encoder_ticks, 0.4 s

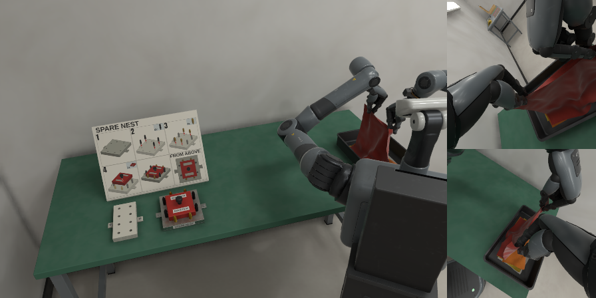R joints 111 54 -90 88 -55 67 -165, 484 43 1032, -37 -2 -93, 69 66 -29, 0, tips 11 42 123, 24 48 124, 6 45 64, -14 43 57. L joints 65 52 -29 104 77 -91 1, 604 132 1038, 7 14 -99, -61 79 7, 0, tips 15 -41 124, 24 -52 125, 6 -45 63, -14 -43 56. Torso joints 520. Base. Camera -802 129 1778, 73 36 -58, 41 -91 -6
3316,2663,1022,3049,1422,2809,176,0,11,42,123,24,48,124,6,45,64,-14,43,57,2784,2641,1723,3234,2929,1008,2063,0,15,-41,124,24,-52,125,6,-45,63,-14,-43,56,520,0,0,2048

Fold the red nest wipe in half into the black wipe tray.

3314,2666,1021,3050,1421,2810,173,0,18,56,119,22,35,118,6,45,64,-13,43,57,2785,2638,1720,3230,2926,1009,2062,0,19,-56,119,23,-36,120,6,-45,63,-13,-42,57,520,0,0,2048
